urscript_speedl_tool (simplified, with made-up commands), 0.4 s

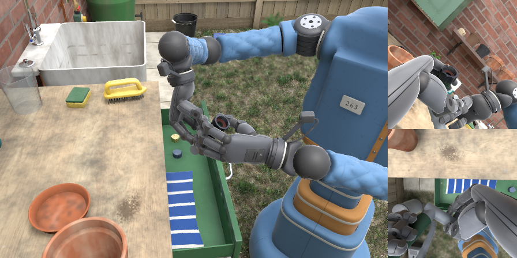R 30 503 573, 69 49 -54, -53 85 10, 17, tips 16 28 123, 25 61 125, 6 62 124, -14 43 57. L 46 424 532, -62 0 78, 78 14 62, 29, tips 17 -18 123, 25 -64 123, 6 -63 123, -15 -77 121. Camera 853, 1 64 77, 100 -2 0

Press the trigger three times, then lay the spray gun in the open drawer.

right: speedl(in_tool([0.000, 0.000, 0.000, 0.00, 0.00, 0.00]), a=5)
right: rq_move(249)
right: set_thumb([0.000, 0.000, 0.000])
right: set_index([0.000, 0.000, 0.000])
right: set_middle([0.000, 0.000, 0.000])
right: set_ring([0.000, 0.000, 0.000])
left: speedl(in_tool([0.000, 0.000, 0.000, 0.00, 0.00, 0.00]), a=5)
left: rq_move(26)
left: set_thumb([0.002, 0.073, -0.001])
left: set_index([0.007, -0.077, -0.002])
left: set_middle([0.000, -0.054, 0.002])
left: set_ring([-0.003, -0.046, 0.001])
